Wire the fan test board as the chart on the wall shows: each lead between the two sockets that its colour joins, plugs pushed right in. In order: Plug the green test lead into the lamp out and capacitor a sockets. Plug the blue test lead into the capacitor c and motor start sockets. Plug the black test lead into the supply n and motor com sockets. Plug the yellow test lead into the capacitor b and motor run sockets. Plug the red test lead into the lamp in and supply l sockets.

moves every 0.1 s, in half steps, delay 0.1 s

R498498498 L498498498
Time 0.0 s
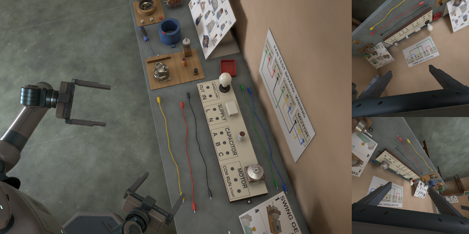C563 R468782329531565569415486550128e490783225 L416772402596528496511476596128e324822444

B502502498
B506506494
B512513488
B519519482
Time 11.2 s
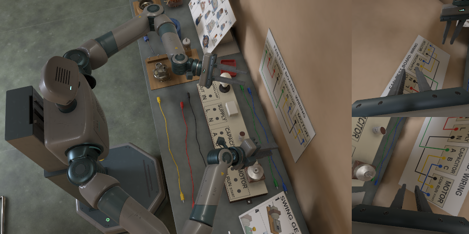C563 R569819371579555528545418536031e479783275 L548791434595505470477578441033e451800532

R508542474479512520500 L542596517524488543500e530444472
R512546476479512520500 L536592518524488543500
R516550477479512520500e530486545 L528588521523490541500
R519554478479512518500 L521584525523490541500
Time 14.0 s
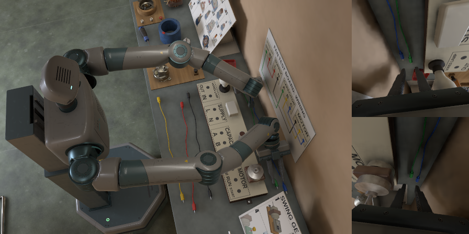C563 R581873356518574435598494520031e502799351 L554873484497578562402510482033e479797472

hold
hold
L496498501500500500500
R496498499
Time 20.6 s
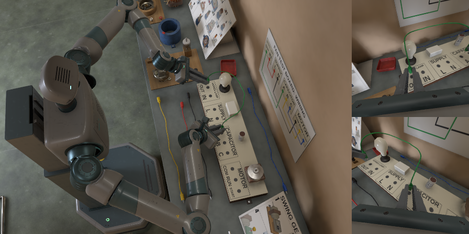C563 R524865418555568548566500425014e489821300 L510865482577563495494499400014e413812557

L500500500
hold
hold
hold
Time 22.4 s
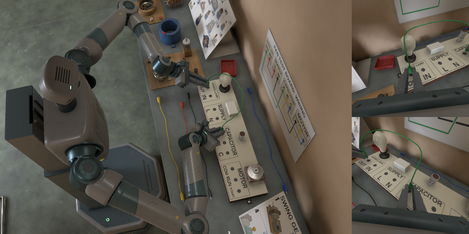C563 R524871417554568549567500425014e487824300 L510870482578562496495500400014e413816556

R498512498 L500512498
R498514498 L500510498
hold
L500504498
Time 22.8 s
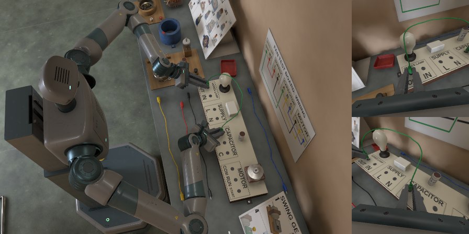C563 R524872417555568549567500426014e487825299 L510872482579562496495500400014e413816555

hold
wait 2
R500508498 L500510498
R500516498 L500518498
R500524498 L500524498
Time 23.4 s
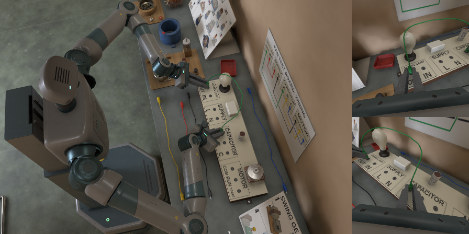C563 R524873417555568549567500426014e486826299 L510873482578562496495500400014e413817555

R500530498 L500526498
R500530498498500502500 L500526498
R500524498
R500508498 L500504498
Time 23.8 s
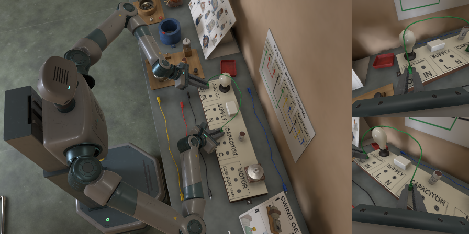C563 R524875417556566550567500426014e485828299 L510875482580561496495500400014e413818555

R500500498e509484505 L498494498
R500496498 L498492498
hold
hold
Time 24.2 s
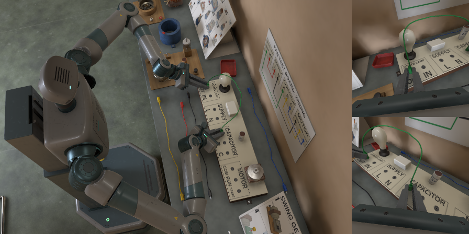C563 R524875417554568549567500426014e486826299 L510875482578562496495500400014e413817555

hold
R500496498500500500510 L498492498500500500511
hold
hold
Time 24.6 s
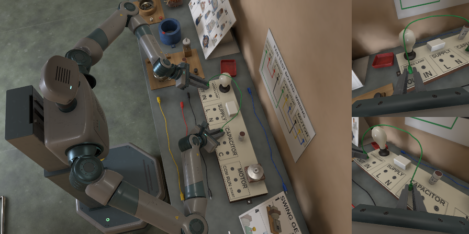C563 R524874417554568549567500426024e487825299 L510874482578563496495500400025e413817555

R498500498
R493492495 L492492499
R485476486 L480476500
R482456477498498498503 L471456499504502501500
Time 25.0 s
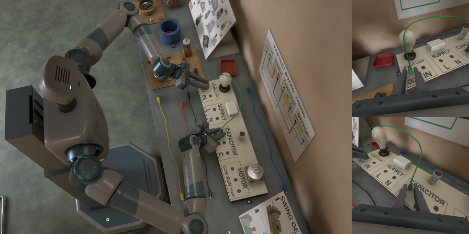C563 R524874417554568549567500426024e486825299 L509873482578563496495500400025e413816556

R482442467494494499500 L473440499507504505500
R489448470494494499500 L482444499509506505500
L490464500
R497488492
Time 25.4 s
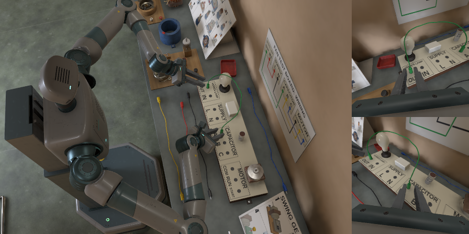C563 R521865412554569549569498427027e487819294 L505864482576564496492503400025e412811557

hold
L498498498
hold
hold
hold
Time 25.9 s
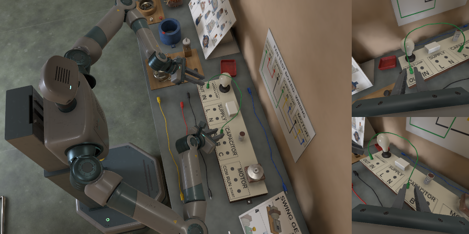C563 R521865412553569549569498428027e487818294 L505864482576565496492504400025e412810557

R511480482490492500500 L510474498509506506503
R524462465482484499504 L520452498519514515504e543446492
R542446452474478501500 L536432496526520522500e566418484
R550446449470474501500 L544430494531524525500
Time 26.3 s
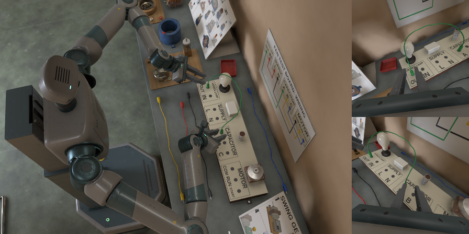C563 R524861409551572547573493432031e487814293 L507859482573568497487510401029e415807557

R558446447465472500500 L548428496533524525500
R558448447465472500503 L548428498533526525500
R558448449465472500500 L548428498533526525500
R560448449465472500500e510424508 L548432498533526527503
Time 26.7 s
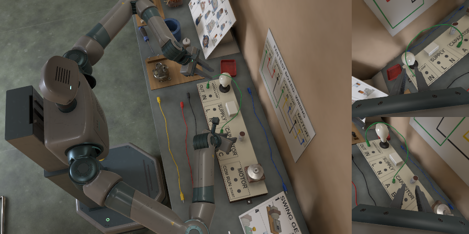C563 R535851399543582538584480450034e489795289 L517846481561580502468527409029e430789551

R560454447465470500500 L548440498533526527500
R560462447465470500500 L548452498533524525500
R560474447465472500500 L548468498533524525500
R560484449463472498500 L548482498533524525500
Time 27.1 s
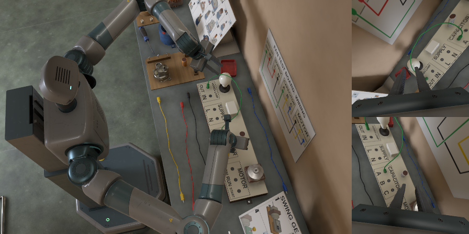C563 R546845389537589528591472470034e490785291 L526837481549587510450537422032e442778542

R560492449463472498500 L548490498533526525500
R560494447465472498500 L548496498533526525500
R558498447465472500500 L549496500533526525500
R560498447465472498500 L549496500533526525500e563472420
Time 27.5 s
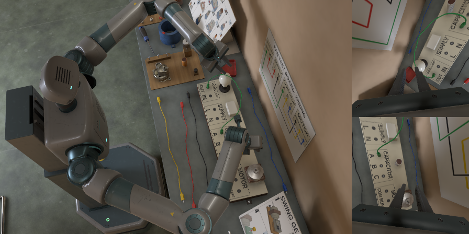C563 R556844380533593515594468493034e492781296 L535836480537590521432542439032e453773530

R560500449465472498500 L549502500533526525500
R560504449465472498500e515484540 L551508499532526523500
R560516447465472498500e518488546 L549524500532526523500
R560530449465472498500e518500546 L549540500532526523500
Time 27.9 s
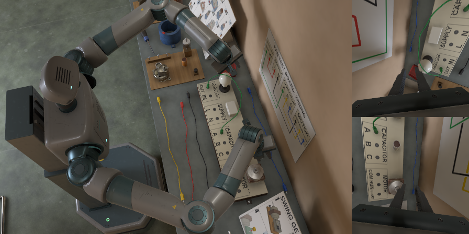C563 R567845371532595501594468516034e495778302 L544838480528590533418540459032e462770516

R560550449463472498500 L549564500532526523500
R560564449465472498500 L549580500534526522500
R560576447465470498500 L549594500534526522500
R560578447465472498500 L548598498534526522500
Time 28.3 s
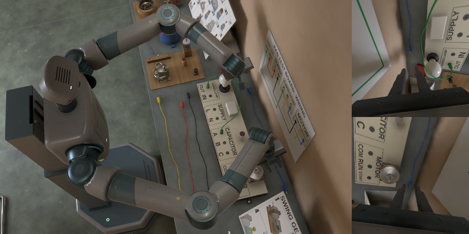C563 R578856362533594487589474538034e498781309 L552851480521586547408533480032e472777500

R558578451465472498500 L548598498532524523500
R555574454467474498500 L546592498530524521500
R548566461471476497500 L540582499525522518500
R539554467477480496500 L533566500523518514500
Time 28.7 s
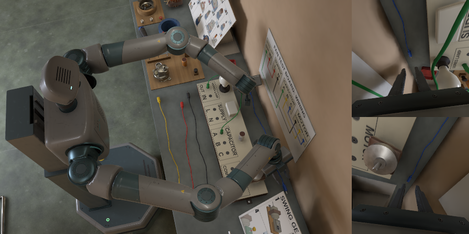C563 R587868355535590476582482554034e500787315 L560865480517580558403523496032e477787485

R523530480485488497500 L518542501514512508500
R508514490
hold
R498496502
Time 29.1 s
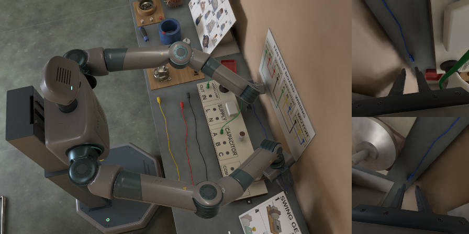C563 R591874351538588471578486561034e500791319 L564872479516576563402518504032e479796473

hold
hold
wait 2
R497496505 L494498503
hold
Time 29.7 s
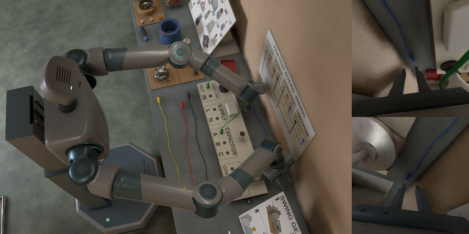C563 R591874351538588471578486561034e501791319 L564873479517576563402518505032e479796474

hold
hold
hold
R496506501504502501496 L496512503502500500495
R494516501508506501500 L496526503
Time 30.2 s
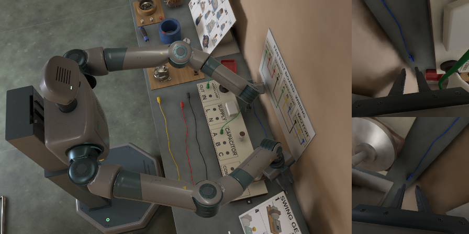C563 R591874351538588471578486561034e501791319 L564873480517576563402518505032e479796474

R494532501511508502500e499518508 L497540505502500502500
R496542501511506502500 L497544505
R496546503506504501500 L497542505
R496542503504502499500 L494540503
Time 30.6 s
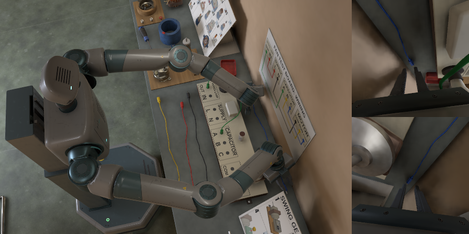C563 R591880351536590475581484557030e500795319 L564880480516575564402517505027e478802470

R496532503 L496528503
R496524501 L496520503
hold
hold
